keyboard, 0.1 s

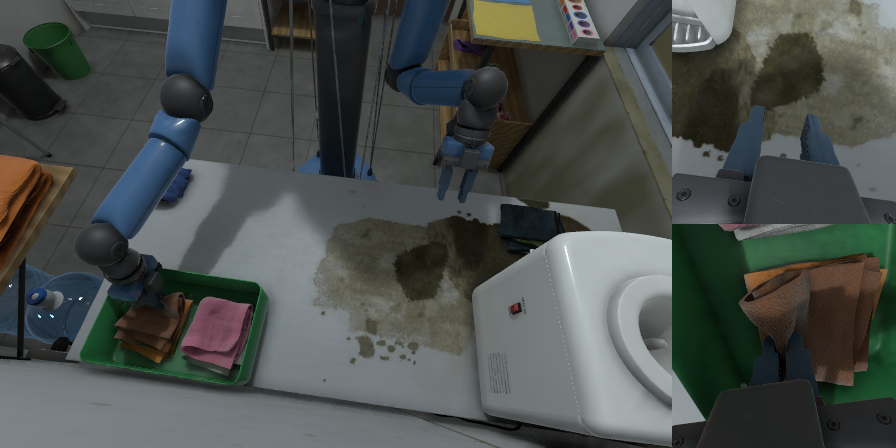R -400 724 172, -2 98 -19, -14 -19 -97, 10. L 276 588 380, -8 85 -53, -99 0 15, 36. Base. Camera 1540, 2 89 46, 100 -2 0

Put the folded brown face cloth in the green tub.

R> f1 w1 x4
